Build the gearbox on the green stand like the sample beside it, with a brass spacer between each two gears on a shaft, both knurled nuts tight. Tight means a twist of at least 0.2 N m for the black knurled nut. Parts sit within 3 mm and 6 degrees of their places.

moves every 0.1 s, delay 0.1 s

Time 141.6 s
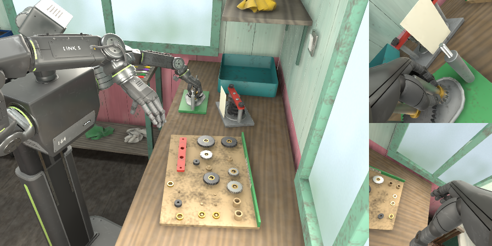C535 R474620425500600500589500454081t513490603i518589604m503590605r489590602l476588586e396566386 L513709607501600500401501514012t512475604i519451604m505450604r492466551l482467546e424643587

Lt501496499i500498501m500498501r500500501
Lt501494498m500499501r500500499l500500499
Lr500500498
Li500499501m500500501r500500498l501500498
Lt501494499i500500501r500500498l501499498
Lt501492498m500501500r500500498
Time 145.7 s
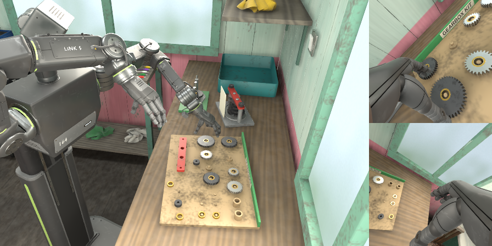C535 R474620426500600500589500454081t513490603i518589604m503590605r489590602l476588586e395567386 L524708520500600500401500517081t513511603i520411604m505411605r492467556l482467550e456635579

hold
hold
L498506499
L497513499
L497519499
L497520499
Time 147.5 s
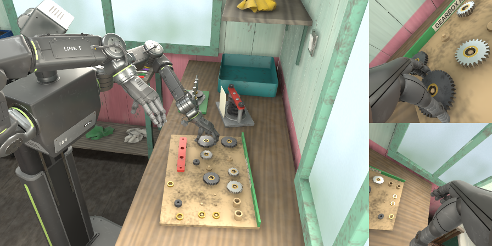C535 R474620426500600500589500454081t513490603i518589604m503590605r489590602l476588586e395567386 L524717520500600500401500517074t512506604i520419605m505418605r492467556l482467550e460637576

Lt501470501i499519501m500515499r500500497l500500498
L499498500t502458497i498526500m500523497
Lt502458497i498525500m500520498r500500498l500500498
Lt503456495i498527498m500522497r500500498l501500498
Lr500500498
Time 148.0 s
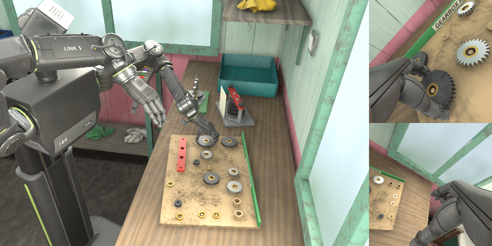C535 R474620426500600500589500454081t513490603i518589604m503590605r489590602l476588586e395567386 L524717520500600500401500517069t512501606i520420606m505420605r492466553l482467548e460637576

Lr500500498l500500498
hold
Lt502457495r500500498l500500498
hold
Lr500499498l500499499
hold
L499497499
L499494499
L499487501r499499499l500499499
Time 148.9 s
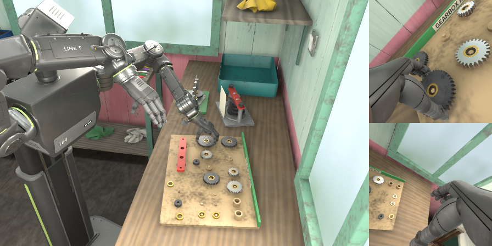C535 R474620426500600500589500454081t513490603i518589604m503590605r489590602l476588586e395567386 L524717520500600500401500517069t512501605i521420605m505420606r492466548l482466544e460637576

L498480504
L497475511
L496474522
L495475535
L494474548e459494518
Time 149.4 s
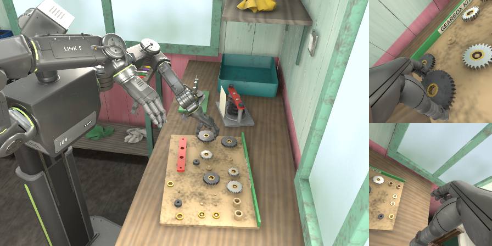C535 R474620426500600500589500454081t513490603i518589604m503590605r489590602l476588586e395567386 L524711523500600500401500517069t512501605i521420605m505420606r491465547l482465543e455635579

L493473557e455494517
L493472562e453495516
L492472563500499500500
L492473564
L493472564
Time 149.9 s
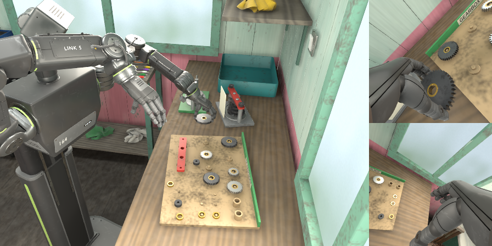C535 R474620426500600500589500454081t513490603i518589604m503590605r489590602l476588586e395567386 L522701545500600499401500517069t512501605i521420605m505420606r491465547l482465543e437632586

L493472564
L493473565e474496503
L492476566501499499500e477503503
L492481567
L492488568
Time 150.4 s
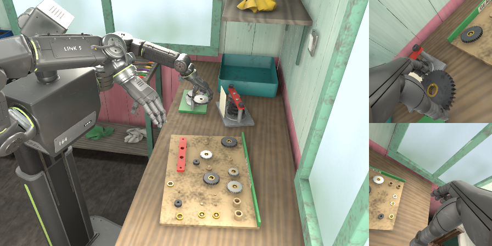C535 R474620426500600500589500454081t513490603i518589604m503590605r489590602l476588586e396567386 L519691571500600500401500516069t512501605i521420605m505420606r491465547l482465543e425630588

L492494569t504458495r500499499
L492497570500499500500
L492498569
L492499568
L492501562
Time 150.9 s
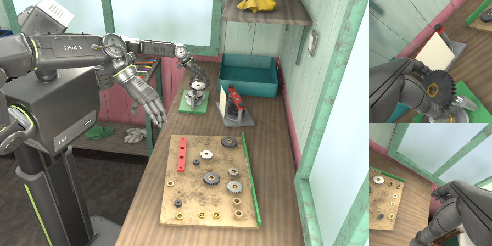C535 R474620426500600500589500454081t513490603i518589604m503590605r489590602l476588586e396566386 L517688600500600499401500514069t513502605i521421605m505420606r491464547l482465543e422634588

L493502553
L494504541
L496505528
L497505516
hold
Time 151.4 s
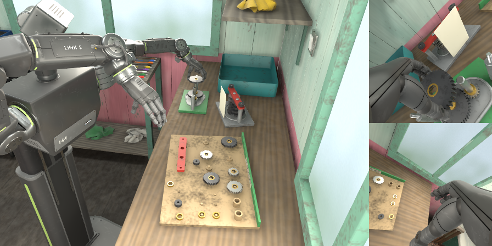C535 R474620426500600500589500454081t513490603i518589604m503590605r489590602l476588586e396566386 L515690620500600499401500514069t513502605i520421605m505421606r491464547l482465543e429637587

L498500502
Lt502458496i497527498m501521497
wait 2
L499499499
L500500500
L500502500
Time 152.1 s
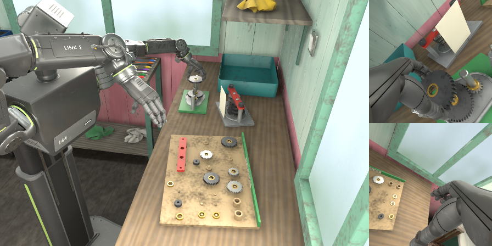C535 R474620426500600500589500454081t513490603i518589604m503590605r489590602l476588586e396566386 L514691623500600500401500514069t513502605i520421605m505421606r491464547l482465543e431638587

L499503500
L499505500
L498505500
L499505499
L498504499t501458496
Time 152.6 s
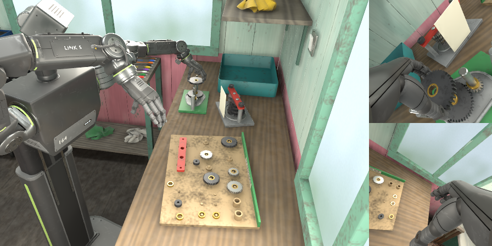C535 R474620426500600500589500454081t513490603i518589604m503590605r489590602l476588586e396566386 L515694623500600500401500514069t513502605i520421605m505421606r491464547l482465543e432639587

L498503499
hold
L498500499
hold
hold
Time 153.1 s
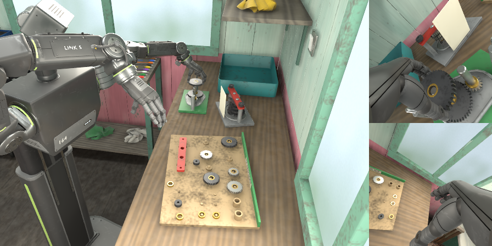C535 R474620426500600500589500454081t513490603i518589604m503590605r489590602l476588586e396566386 L515696623500600500401500514069t512502605i520421605m505421606r491464547l482465543e432639587

hold
L499506499
L499516499
L499527499
L498531499
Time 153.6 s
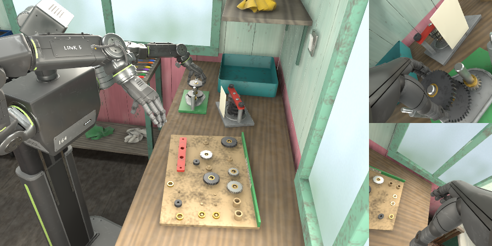C535 R474620426500600500589500454081t513490603i518589604m503590605r489590602l476588586e396566386 L515699623500600500401500514069t512502605i520421605m505421606r491464547l482465543e433640587

L498528499
L498521499
L499512499
hold
hold
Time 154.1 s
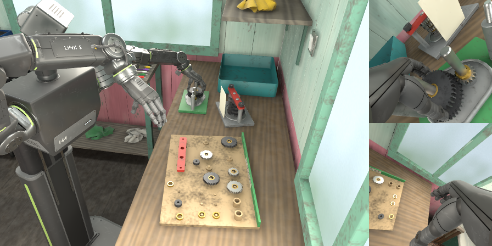C535 R474620426500600500589500454081t513490603i518589604m503590605r489590602l476588586e396566386 L515709623500600500401500514069t512502605i520421605m505421606r491464547l482465543e435645585

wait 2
Lt501468500i498520500m500516499
Lt500489501i499507501m500505500
L498498499t500501500i500499500m500499500
L498495499i500498500m500498500
L498487499t500501500i500498500m500498500
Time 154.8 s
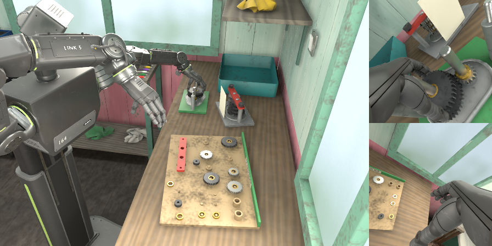C535 R474620426500600500589500454081t513490603i518589604m503590605r489590602l476588586e396566386 L515709623500600500401500514071t512503605i520421605m505420606r491464547l482465543e436645585

L498475499t500501500i500498500m500498500
L498462499t500503499i500494500m500493500r500501501l500500501
L498453498t501504499i500493499m500493500
L500452491t501504499r500502505l500502504
L502458482r500501504l501503504
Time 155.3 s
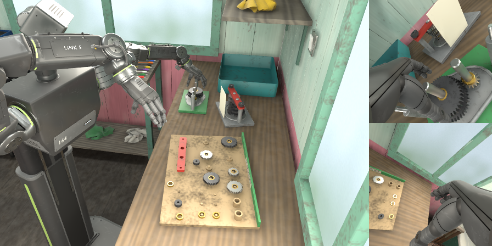C535 R474620426500600500589500454081t513490603i518589604m503590605r489590602l476588586e396566386 L515699623500600500401500514081t512508604i520413605m505413606r492465548l482465543e433641586

L506470469l501501504
L508483457r500500502l501500503
L511492445
L513496436r500500502
L514498430r500500502l500500501e497491501
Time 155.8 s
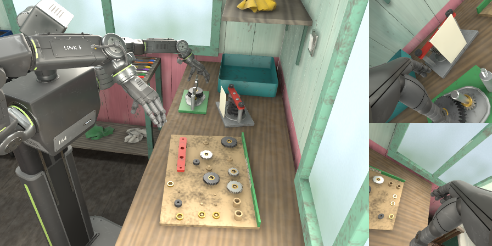C535 R474620426500600500589500454081t513490603i518589604m503590605r489590602l476588586e396566386 L518688610500600500401500514081t513510603i520411604m505411606r492466553l482467549e427635588

L514499428
L514501427r500500502l500500501
L514503427
L514506427499501500500
L514509427
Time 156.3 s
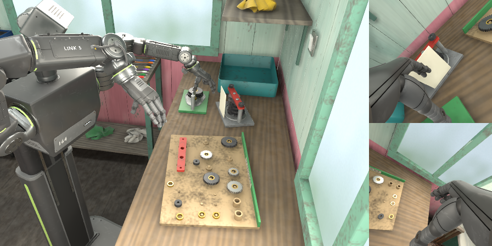C535 R474620426500600500589500454081t513490603i518589604m503590605r489590602l476588586e396567386 L524688582500600500401500514081t513510603i520411604m505411606r492466555l482467550e428630588

L514510428
L514511428
L515511428
L514511428500501499500
L514511428
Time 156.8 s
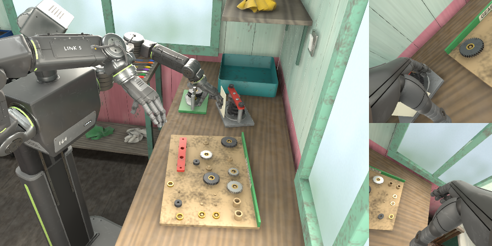C535 R474620426500600500589500454081t513490603i518589604m503590605r489590602l476588586e396567386 L530693553500600500401500515081t513510603i520411604m505411606r492466556l482467550e440630585

L514511428
L514511428
L514511428
L514511428
L515511428e550511461
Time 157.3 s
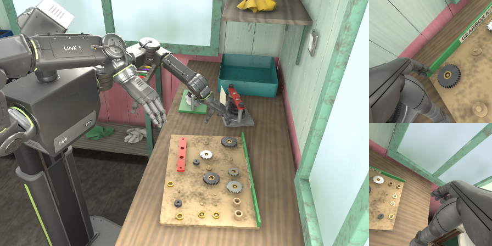C535 R474620426500600500589500454081t513490603i518589604m503590605r489590602l476588586e396567386 L537698524500600500401500516081t513510603i520411604m505411606r492466556l482467550e459634577

L515511428e548509457
L515511429500501500500e545508454
L514511429e542510450
L513511429e538511447
L512509433e533510447
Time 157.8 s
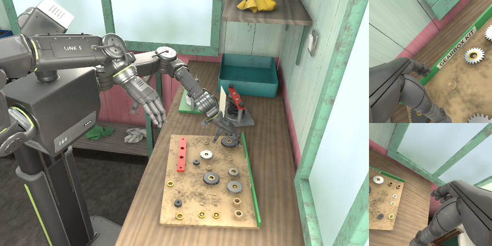C535 R474620426500600500589500454081t513490603i518589604m503590605r489590602l476588586e396567386 L543703496500600500401500516081t513510603i520411604m505411606r492466556l482467550e478638559

L511508439
L509507452
L506505464
L503503479
hold
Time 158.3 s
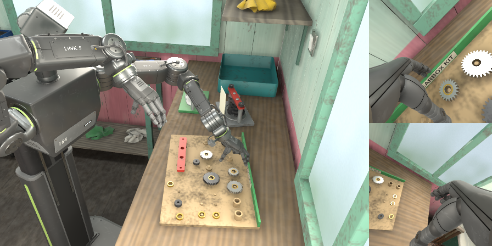C535 R474620426500600500589500454081t513490603i518589604m503590605r489590602l476588586e396566386 L548707473499600500401499517081t513510603i520411604m505411606r492466556l482467550e489642541

hold
hold
hold
L499505499t500498501i500502501m500502500
L499512500t500492501i500508501m500508499
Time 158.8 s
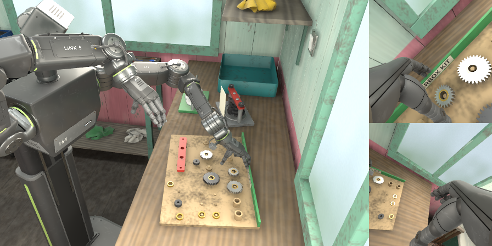C535 R474620426500600500589500454081t513490603i518589604m503590605r489590602l476588586e396566386 L549707470500600500401500517081t513510603i520411604m505411606r492466556l482467550e490643538

L499519500t500488501i500512501m500511500
L499521501t500489501i500510500m500511500
L499520500
L499516500t500496499m500505500
Lt500497499i500503500m500504500
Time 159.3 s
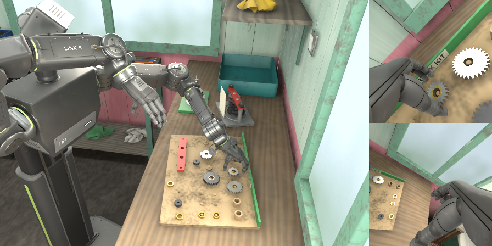C535 R474620426500600500589500454081t513490603i518589604m503590605r489590602l476588586e396566386 L549715470500600500401500517060t513496606i520424606m505424606r492466556l482467550e490646537

Lt500502500i500502500
Lt500486500i499511500m500510499r500500498l500500498
Lt500499500i500502500m501501500r500501500l500501500
Lt500501499r500500501l500500501
Lt500504499m500496500r500500501l500500501
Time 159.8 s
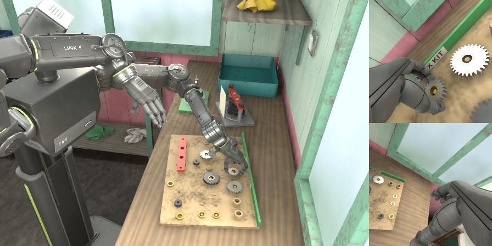C535 R474620426500600500589500454081t513490603i518589604m503590605r489590602l476588586e396566386 L549716470500600500401500517044t513489606i519432606m505432605r492466555l482467549e490647537

Lt500498499i500507500m500508500
L499500500t500491500i500511500m500512500
Lt500488500i500511500m500511500
Lt500490500i500505500
Lt500495499i500504499m500504499
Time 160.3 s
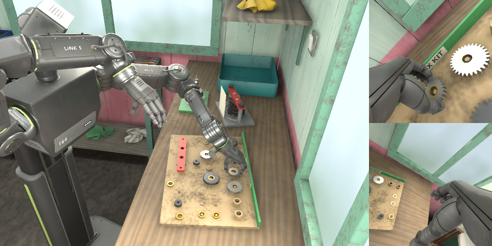C535 R474620426500600500589500454081t513490603i518589604m503590605r489590602l476588586e396566386 L549717470500600500401500517036t513487605i520439606m505439606r492466556l482467550e490647536

Lt501479495i499512497m499512496r500500498l501500498
Lt503465487i498519494m499519492
L498499499t503470491i498515496m499515494r500500497l501500498
Lt502476493i498512497m500512495l501500498
L498499499500501500500t501478494i498511497m500512496r500500498
Lt501481495i499510497m500510496r500500498l500500498
Lt501482496i499508498m500509497r500500498l500500498
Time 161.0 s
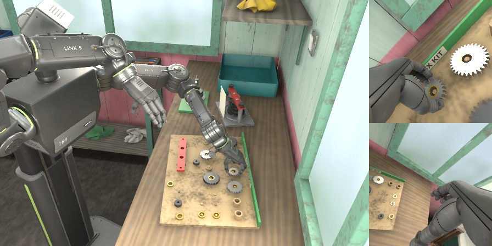C535 R474620426500600500589500454081t513490603i518589604m503590605r489590602l476588586e396566386 L549717470500600500401500517033t513485604i520440605m505440605r492466552l483467547e490647536

L499499500t501483496m500508497r500500498l500500498
Lt501483497i499507499r500500498l500500498
Lr500500498
Lt501482496i499509498m500509497r500499498l500499499
L499497500
L499494500
L498488501t501480496m500510497r499499499l500499499
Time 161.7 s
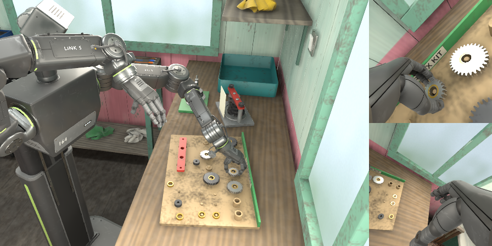C535 R474620426500600500589500454081t513490603i518589604m503590605r489590602l476588586e396566386 L549717470500600500402500518033t513486604i520440605m505440605r492466548l482466544e490647537

L497481504i499510498
L495478512
L493480523500499499500t501478495r500499499e493488522
L489483535t501475494i499512497m500512496e487486533
L486485548t501473492i498513496m500513495
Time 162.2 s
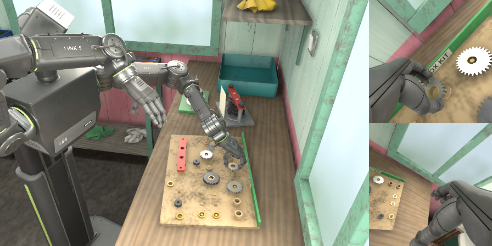C535 R474620426500600500589500454081t513490603i518589604m503590605r489590602l476588586e395566386 L548711474500600500402500517033t513486604i520440605m505440605r491465547l482465543e488644541

L483486557r500499500
L482486564t502474493
L481485566
L481485567t502475493i499512497m500512496
L480485568500499501500t502477494i499511497
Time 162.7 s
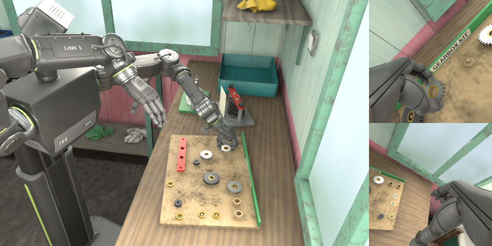C535 R474620426500600500589500454081t513490603i518589604m503590605r489590602l476588586e396566386 L542705496501600500401501517033t512485604i520441605m505440605r492464547l482465543e478639560

L480485568t502478495i499510498m500511497
L480485568t502479495m499510497
L481485568t502480495i498509498
L481485568t502481496
L481485567t502482496i499509498
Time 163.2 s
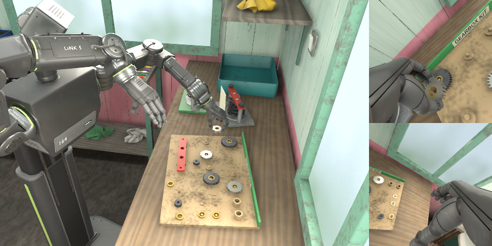C535 R474620426500600500589500454081t513490603i518589604m503590605r489590602l476588586e396566386 L535700524500600500401500516033t512485604i520440605m505439605r492464547l482465543e459634577

L480485567t502480495i499510497e452492521
L480485567501499500500e453494517
L480485568t502478495i499511497m500511496
L481486568500499500500t502476493i499512497m500513495
L481485568t502474493i499513497
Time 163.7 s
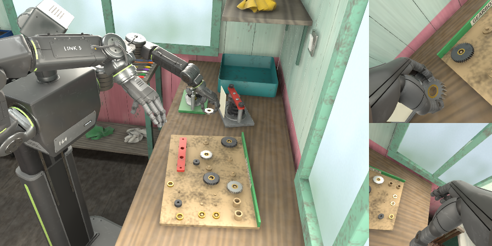C535 R474620426500600500589500454081t513490603i518589604m503590605r489590602l476588586e396567386 L528694551500600500401500515033t513485604i520440605m505440605r492464547l482465543e439630586

L481485568i498513497
L481486568e470499504
L481488568t502475493i498512497e474505503
L480491568t502476494i499511497m500512496
L480494567t502477494m500511496
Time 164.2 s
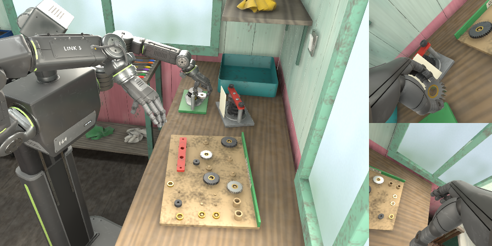C535 R474620426500600500589500454081t513490603i518589604m503590605r489590602l476588586e396567386 L520689579500600499401500515033t513485604i520440605m505440605r492464547l482465543e425629588

L481497563501499500500t501478494
L484499555t501478495i498510498
L487503543t501479495m500510497
L491506529
L494507517
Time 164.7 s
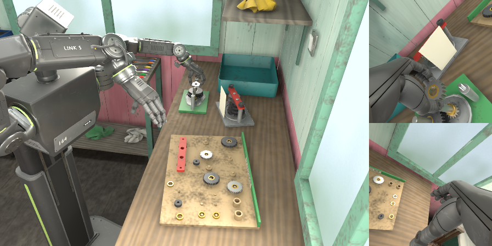C535 R474620426500600500589500454081t513490603i518589604m503590605r489590602l476588586e396567386 L514688603500600499401500514033t513486604i520440605m505440605r492464547l482465543e421632588

L496505508
Lt501480495
hold
hold
hold
L499500499t501479495i499511497m500511496
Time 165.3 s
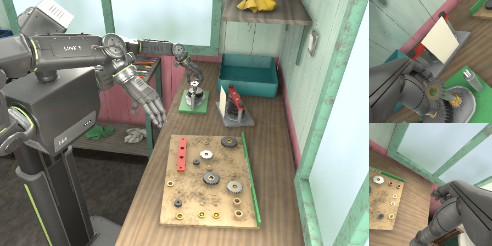C535 R474620426500600500589500454081t513490603i518589604m503590605r489590602l476588586e396567386 L513691608500600500401500514033t513485604i519440605m505440605r492464547l482465543e421634588

L499502498
L499504498
L499505498
L498505499t502478494
L498505499
L498505499
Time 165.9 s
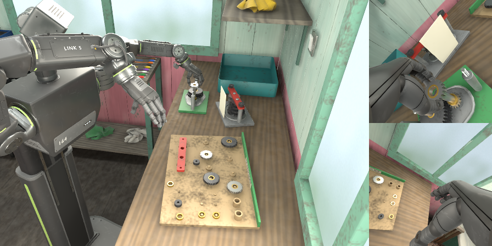C535 R474620426500600500589500454081t513490603i518589604m503590605r489590602l476588586e396567386 L513693607500600500401500514033t513486604i520440605m505440605r492464547l482465543e421634588

L499505499t502477494
L499503500
L499501500
hold
hold
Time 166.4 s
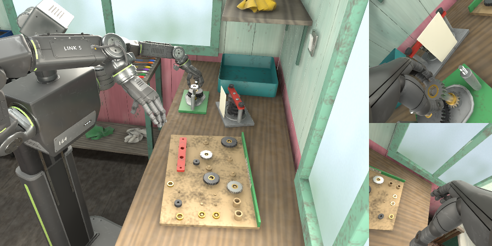C535 R474620426500600500589500454081t513490603i518589604m503590605r489590602l476588586e396567386 L513695607500600500401500514033t513485604i520440605m505440605r492464547l482465543e422635588

L498508499
L498518499
L498528499
L499532500
L499529500
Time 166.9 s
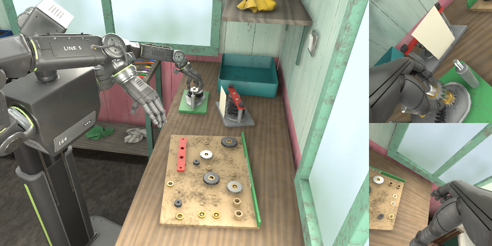C535 R474620426500600500589500454081t513490603i518589604m503590605r489590602l476588586e396567386 L513701607500600500401500514033t513485604i520440605m505440605r492464547l482465543e423636588

L499523499
L498513499
L498506499
Lt501485497i499507498m500508497l500499500
Lt501482497i499509498m500509497
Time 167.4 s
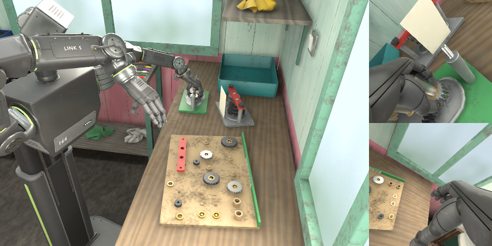C535 R474620426500600500589500454081t513490603i518589604m503590605r489590602l476588586e396567386 L513709607500600500401500514033t513485604i520440605m505440605r492464547l482465543e425640588

Lt501479496i499510498m500510497
Lt502475494i499512497m500512496
Lt501487498i499506499m500506498
Lt500501500i499500500m499500500
L499497500t500501500i500499500m500499500
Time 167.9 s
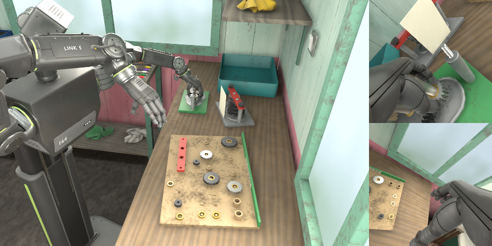C535 R474620426500600500589500454081t513490603i518589604m503590605r489590602l476588586e396567386 L513709607500600500401500514034t513486605i520440605m506439605r492464547l482464543e425640588

L499496500t500502500i500498500m500498500
L498491500i500498500m500498500
L498482499t500502500i500497500m500497500
L498470499t500507500i500491500m500492500r500502502l500501501
L498459499t500507500i500490500m500490500r500501502l501502504
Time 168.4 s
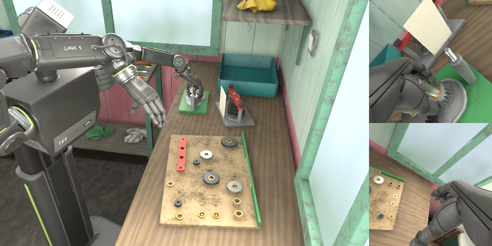C535 R474620426500600500589500454081t513490603i518589604m503590605r489590602l476588586e396567386 L513706607500600500401500514041t512489605i520436605m505436605r492464547l482464543e424639588

L499454495i500492500r500502505l501503504
L499456487r500500504l500501504
L499465475500501500500r500500502
L499477463500502500500r500500502l500500502
L499488451500503500500e491490500
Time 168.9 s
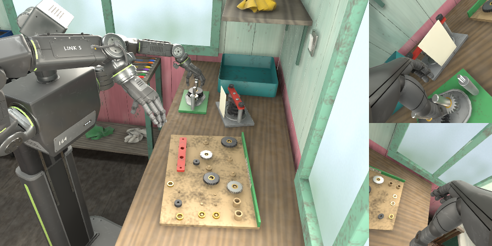C535 R474620426500600500589500454081t513490603i518589604m503590605r489590602l476588586e396567386 L513690603500600500401500514056t512495605i520427606m505427605r492465552l482467548e420633588

L499495441499503499500r500500502
L499500433499503499500r500500502l501500501
L499502429499503500500
L499504428499503500500
L499506427499504500500t500499500r500501501e515494499
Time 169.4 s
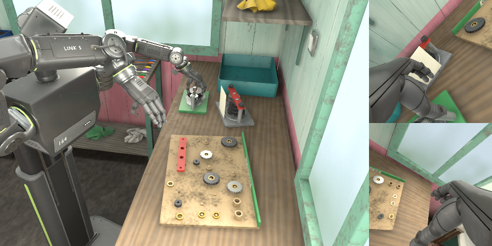C535 R474620426500600500589500454081t513490603i518589604m503590605r489590602l476588586e396567386 L513688578500600501402500518056t512496605i520427606m505427605r492466555l482467550e418627588

L499508427499504500500e519499499
L500508427499504500500e524505499
L499508428499503500500e526508499
L499508428499503500500
L499508428500503499500
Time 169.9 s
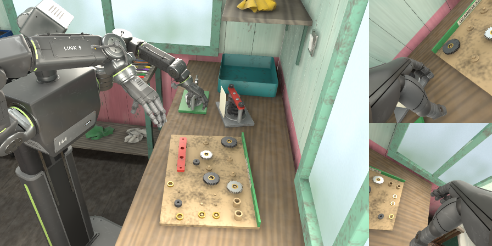C535 R474620426500600500589500454081t513490603i518589604m503590605r489590602l476588586e396567386 L513692549500600500403500523056t512495605i520427606m505427605r492467556l482467550e425627588

L499508428500503499500
L499508428500503499500
L499508428499503500500
L499508428499503500500
L499509428499503500500
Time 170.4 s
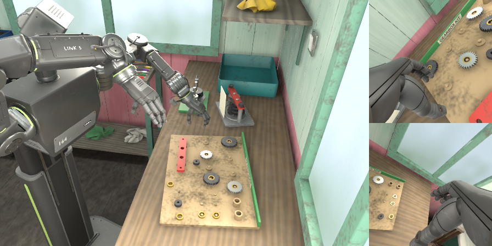C535 R474620426500600500589500454081t513490603i518589604m503590605r489590602l476588586e396567386 L513696520500600500404500527056t512495605i520427606m505427605r492467556l482467550e443631584

L499509428500504500500
L499508428500504500500
L499508428e558512457
L499508428499503499500e555512450
L499508428499503499500e552510444
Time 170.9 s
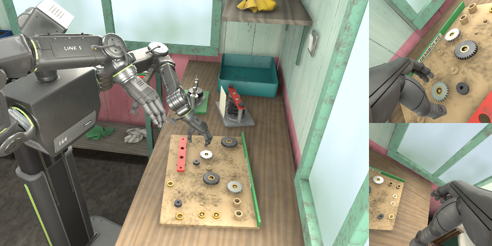C535 R474620426500600500589500454081t513490603i518589604m503590605r489590602l476588586e396567386 L514700492500600500405500531056t512495605i520427606m505427605r492467556l482467550e467636571

L499508428500504499500
L499508428500504500500
L499508428500504500500
L499508428499503500500
L498508429499503500500
